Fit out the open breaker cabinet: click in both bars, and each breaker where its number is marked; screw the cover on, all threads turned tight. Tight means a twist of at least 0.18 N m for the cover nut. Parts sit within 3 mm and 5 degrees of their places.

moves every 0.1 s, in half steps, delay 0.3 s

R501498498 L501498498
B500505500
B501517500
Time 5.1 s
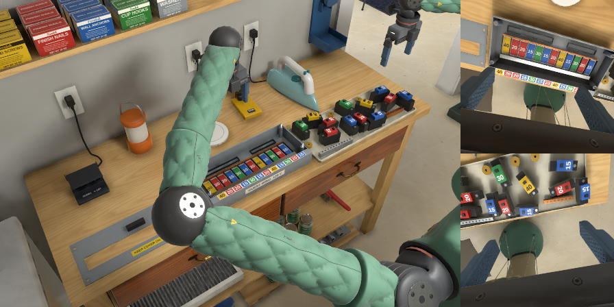C546 R640700548500600500582500557110e760644506 L498699486500600500582500557110e480663362

B501529500
B501533500
B501528500
hold
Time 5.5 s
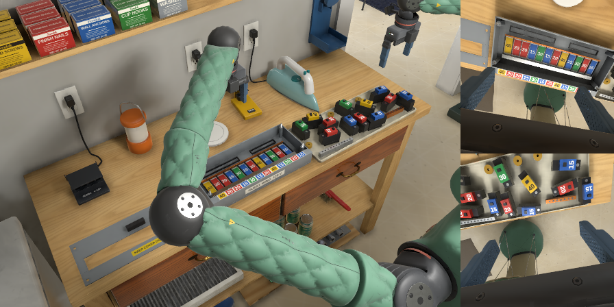C546 R635701545499600499582501557110e754643503 L494698483500600500582501557110e474663358

hold
hold
hold
hold
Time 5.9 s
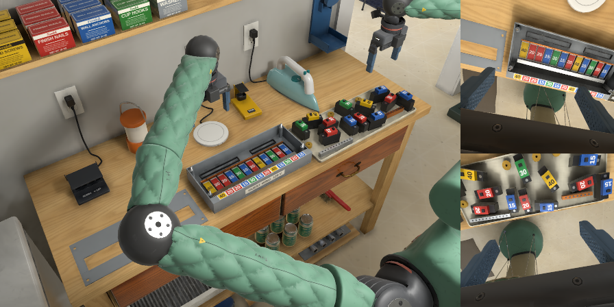C546 R627700540501600500582499557110e749644499 L485699477501600500582499557110e468662355

hold
hold
hold
hold
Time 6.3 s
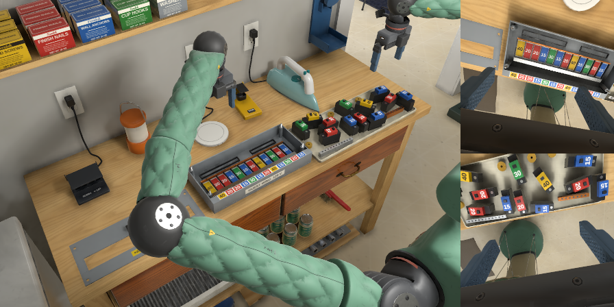C546 R628700541500600500582500557110e748643499 L487699478500600500582500557110e468663354

hold
hold
hold
R501496498
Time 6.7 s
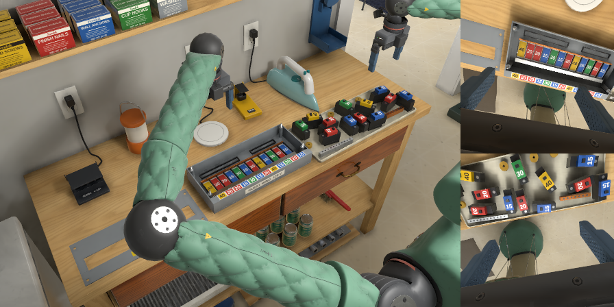C546 R628700541500600500582500557110e748644499 L487699478500600500582500557110e468663354

R504496499500502500500
R508496500
R511494501502504499500
R513494502502504499500
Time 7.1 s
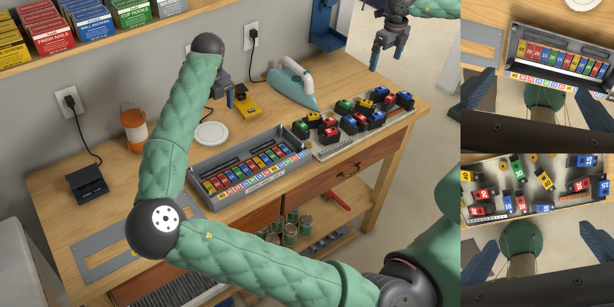C546 R629700541500600500582500557110e749644499 L487699478500600500582500557110e468663354

R515494502501506502500e499496498
R520494504501506502500
R520492504502506499500
R523492506502508499500
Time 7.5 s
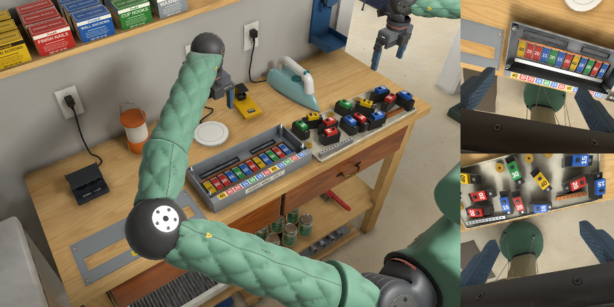C546 R631700542500600500584500554110e751644498 L487699478500600500582500557110e468663354

R525492505502510501500e504498493
R529492506501510502500e507498489
R531488505502510501500e508498491
R531490507502510499500e508500493
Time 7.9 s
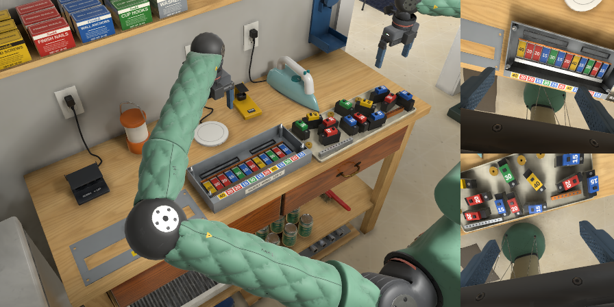C546 R636699544499600501587500549110e754645496 L487699479500600500582500557110e468663354

R534492509502512501500e510502493
R538492509501512502500e514504490
R540490507501512502500e516504489
R542492506502514501500e516504489
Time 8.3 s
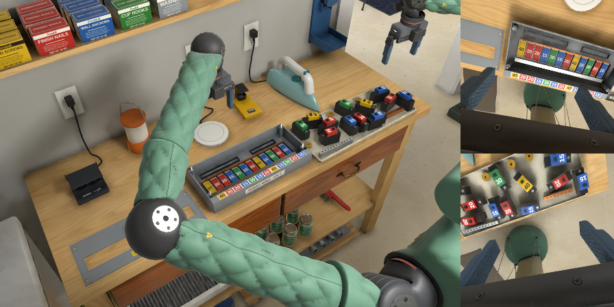C546 R643697546498600502591501542110e759646492 L487699478500600500582500557110e468663355

R542492506502514501500e517506489
R544492508501516502500e517508489
R546494507501516502500e519508488
R546494507501516502500e521508485
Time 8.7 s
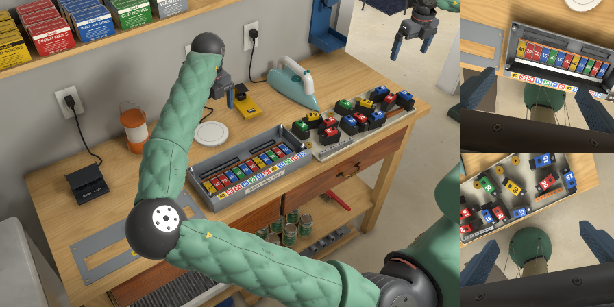C546 R651696548497600504594502533110e766648488 L487699478500600500582500557110e468663355

R545496505501516502500e521510485
R550498506501516504500e523514485
R550498506501516504500e525514484
R551498504499518502500e523514487
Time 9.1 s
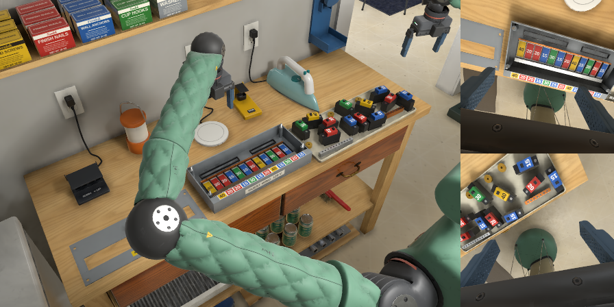C546 R661696550495600504598504521110e773651483 L487699479500600500582500557110e468663355

R549500502499518502500e521516487
R549504504499518504500e523520487
R549506502499518504500e523522487
R551506502499518504500e524522489
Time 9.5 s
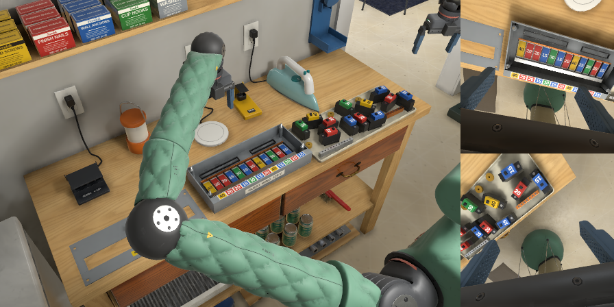C546 R672696552493600504599507508110e780656479 L487699479500600500582500557110e468663355

R549510502497518505500e524524491
R548510500497518505500e522526491
R546514501497518503500e521530494
R544514500497518503500
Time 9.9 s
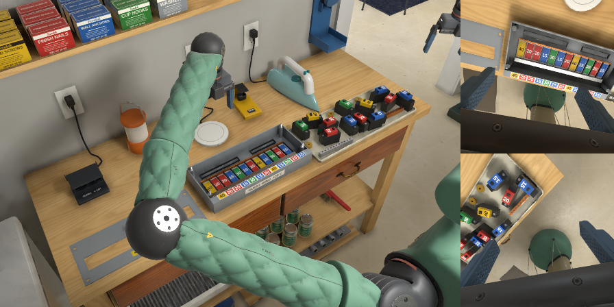C546 R683699553489599504599511495110e788663474 L487699479500600500582500557110e468663355

R540516501497518505500
R539518499497516505500 L499498496
R537520499495516506500e521540500
R535522498495516506500e520544503
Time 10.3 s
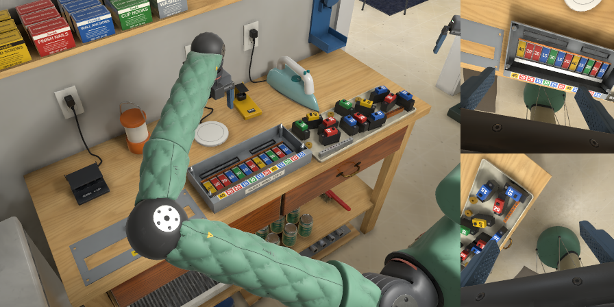C546 R692702554486599503597514481110e794670471 L487699479500600500582500557110e468663355

R531524499495516506500e518546505
R529526498495516504500e516544506
R525526499493516504500e515544508
R520528498493514504500e512548513
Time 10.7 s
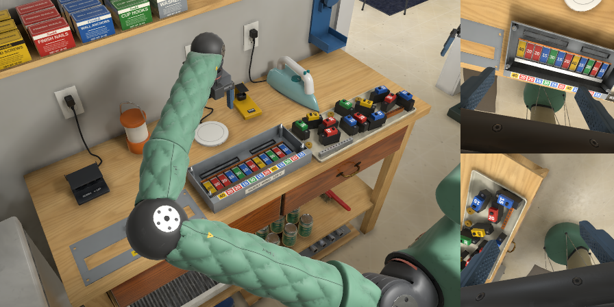C546 R700708555482598502594518469110e800680469 L487699479500600500582500557110e468663355

R518528499493514506500e512552513
R515530500495514506500e509552516
R510530499495514504500e508552519
R506528498493512504500e503552524
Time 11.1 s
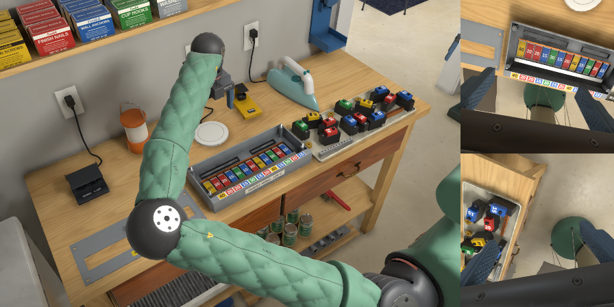C546 R704715555478598499589519458110e804689468 L487699479500600500582500557110e468663355

R502530499493510504500e502554527
R500530500492510502500e502556527
R496528499492510502500e500554527
R491526498494510502500e496548528
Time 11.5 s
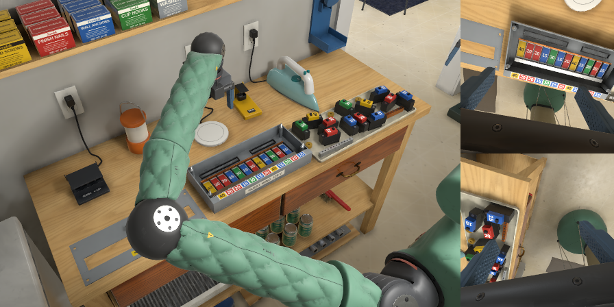C546 R706722556475597496584520449110e806699470 L487699478500600500582500557110e468663355

R487526500494510502500e495550531
R485524500494510502500e493546531
R484524501494508502500e491544532
R481522499494506502500e486540536
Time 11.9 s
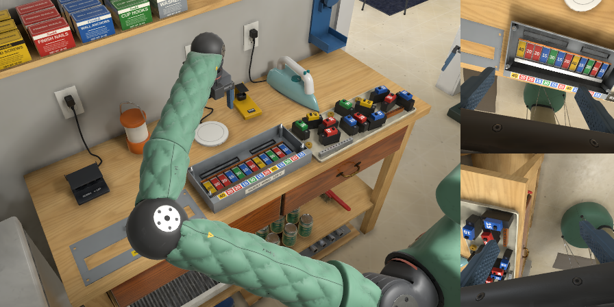C546 R704728556473596493579519442110e806708473 L487699479500600500582500557110e468663355

R479520500494506500500e486538536
R477518501494508500500e482536539
R475516499494508500500e484534536
R471514500496506499500e482528537
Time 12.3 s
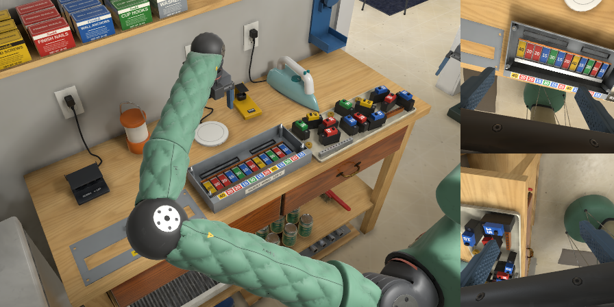C546 R700734557471595490576516437110e805716478 L487699479500600500582500557110e468663355

R471512500498504499500e480524537
R470510498496506499500e480524537
R470508498495506497500e478520538
R468506499497504497500e477514540
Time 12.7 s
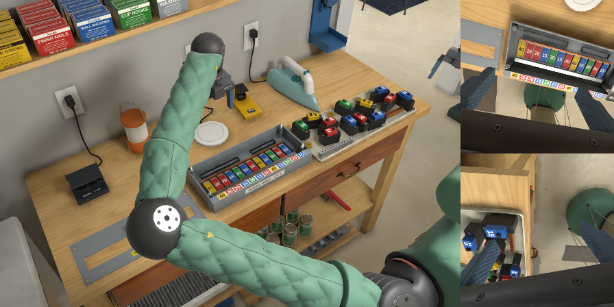C546 R695738558471595488573514433110e802722484 L487699479500600500582500557110e468663354

R468506499499504496500e477510536
R468504499499506496500e477508536
R470504498497506497500e477506536
R470500498499504496500e475504535
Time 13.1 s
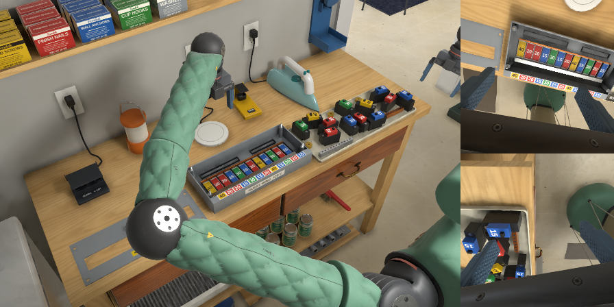C546 R688740558473595487571510430110e798725490 L487699479500600500582500557110e468663354

R470498496499504496500
R470496496498504494500
R472496498500504494500
R474494497500504494500
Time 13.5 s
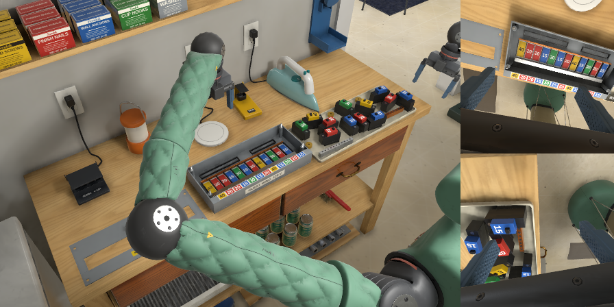C546 R682741558475596486568507427110e794726496 L487699479500600500582500557110e468663354

R474494495501504496500e475490528 Le500502515
R474492497501504496500
R472490498502506493500
R470490496503506491500
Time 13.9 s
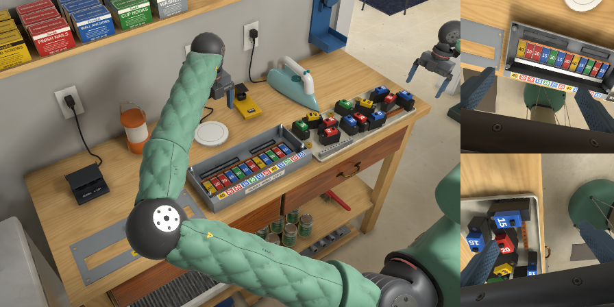C546 R676741558479597486566504425110e790726501 L487699479500600500582500557110e468663354

R474490497502506493500e474480526 Le500502515
R480492496503504495500e479482521
R482486497503504495500e479482521
R484488496502506493500e477480521
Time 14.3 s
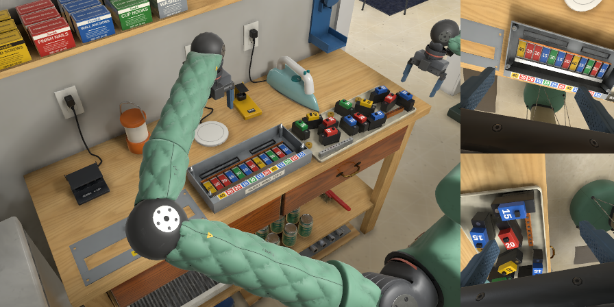C546 R671740558483598488564502423110e786723505 L487699479500600500582500557110e468663354

R484488496502506493500e477480521
R484488496505504494500e479480519
R487490498503504495500e482480516
R489488497503504495500e482482516
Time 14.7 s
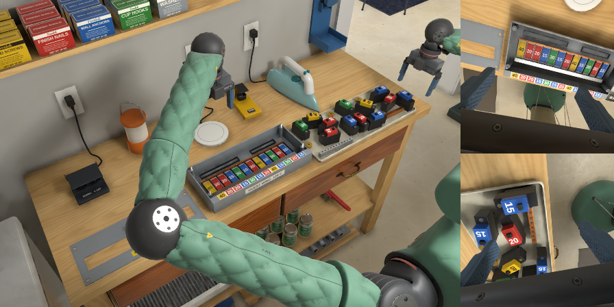C546 R667738558487599491561500420110e783719508 L487699478500600500582500557110e468663354

R489486497503504495500e482480516
R489488497505506494500e483476513
R491488497505506494500
R493488496503504495500
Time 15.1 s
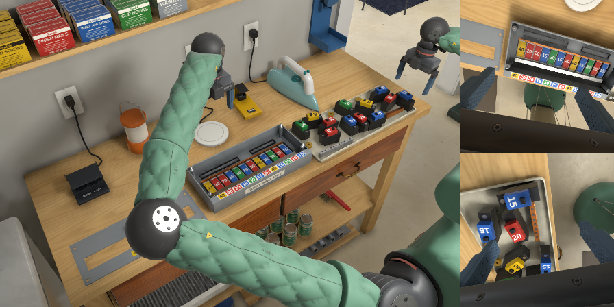C546 R665736558491599493558499419110e780716511 L487699479500600500582500557110e468663354

R493488498503504495500
R495488497503504495500e484480511
R495488497503504497500e488480508
R495488497503504497500e488480508
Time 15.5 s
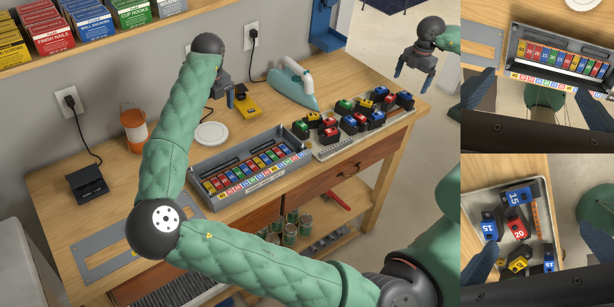C546 R663734558495600496555499417110e778713512 L487699478500600500582500557110e468663354

R497490497e488482508
R497492497503502497500e488484508
R497492497503502497500e488486508
R497492497501502498500e488486508
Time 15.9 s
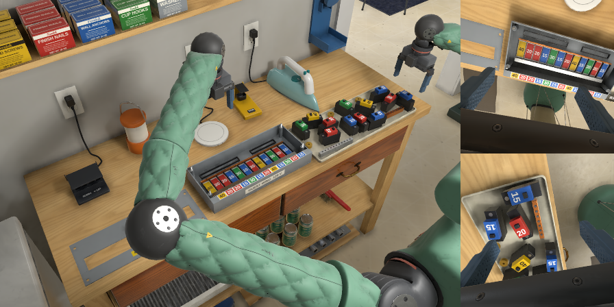C546 R662733558497600497553499415110e777709512 L487699478500600500582500557110e468663354

R498492499501502498500
R499492498501502498500
R499494496
R499494496502502499500
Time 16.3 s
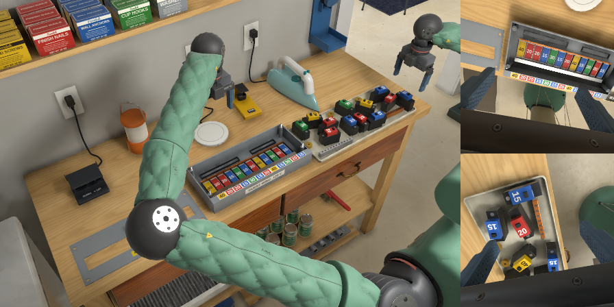C546 R662732558499600499552500414110e776707513 L487699479500600500582500557110e468663354

hold
hold
hold
hold
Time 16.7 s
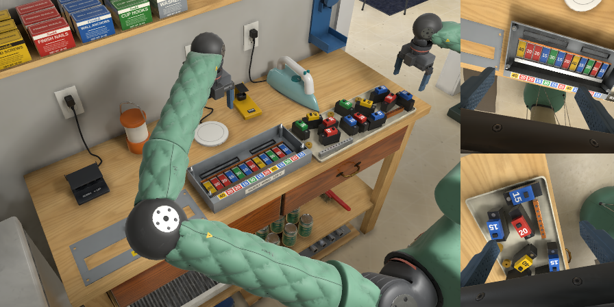C546 R662731558500600500551500414110e776707513 L487699479500600500582500557110e468663354

hold
R498494494
R496492495
hold
R499496496
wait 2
R499532496500500500460 L482512482500488500460
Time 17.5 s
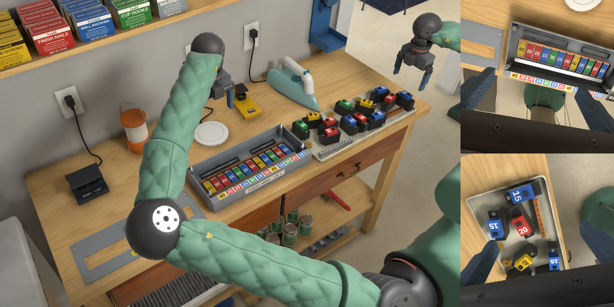C546 R661731558500600500551500414110e776707513 L487699479500600500582500557110e468663354

R499566496499500498460e502510501 L461526466500472500460
R496578495499500498460 L436542448500458500460e485526456
R496566495500500500460 L422552435502448499500e483532442
R499540496500500500460 L414558430502442499500e480540439
R499510496502500499460 L416558429500440500460e483540442
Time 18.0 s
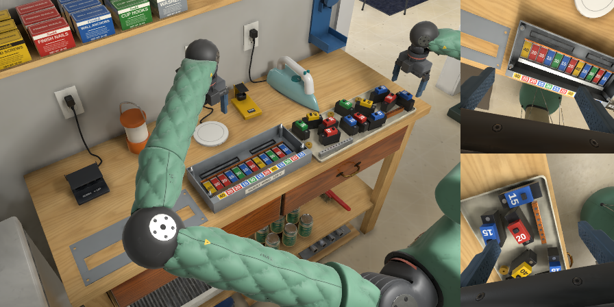C546 R661742558500600500551499414084e777709513 L480704473500600500571500571110e466666347

R499498496502500499472 L414560430500440500460e485542444
R501498498500500500500 L417558433500442500460e486544448
L415558431500440500460e489544449
L417558433500442500481e490544453
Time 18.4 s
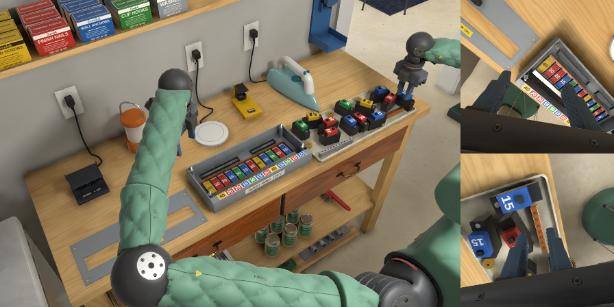C546 R661748557501600500550500414017e778711512 L462717458501600500534500594069e463675332

R499496498 L417560431499442502500e493544454
L417560431499442502500e489556457
L419562432500442500500e488566460
L423568437500446500500
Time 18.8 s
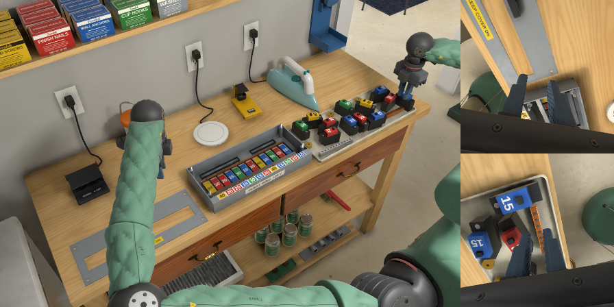C546 R661748557501600500550500414017e778711512 L443730444500600500490500600028e461685318

L436582448500456500500
L456590463501468502500e493552483
L477578480501482502500e493542496
L491554490e493524506
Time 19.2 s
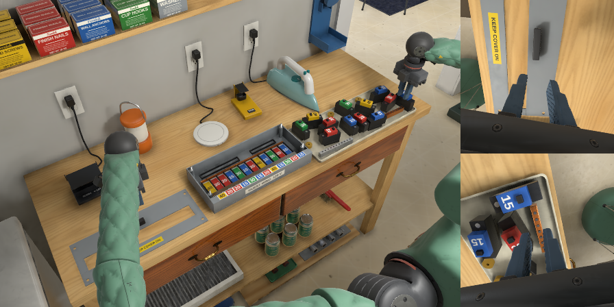C546 R661747557501600500550500414017e778711512 L427746431501600500453500588028e459698309

L499524498e495506512
L504506499500500500500e497504509
Le497498511
hold
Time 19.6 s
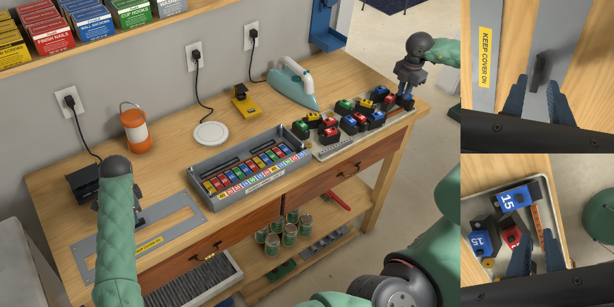C546 R661747557501600500550500414017e778711512 L424759428500600500446500584028e459705306

hold
hold
hold
R502498499 L501496498
